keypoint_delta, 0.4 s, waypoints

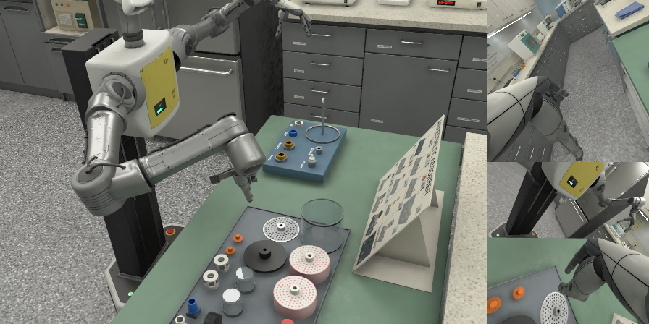R -43 808 1040, 14 99 8, -22 -5 98, 11, tips 15 31 134, 16 70 135, 7 47 80, -11 43 71. L 153 679 1890, -1 100 0, -100 -1 -5, 104, tips 9 10 133, 25 -112 135, 7 -113 135, -11 -113 131. Base. Camera 954, -4 56 83, 100 7 0

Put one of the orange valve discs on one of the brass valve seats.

R469545465501499494503501486t500501500i501499500m500500500r500500500 L500500500501500500501500500 B500501500
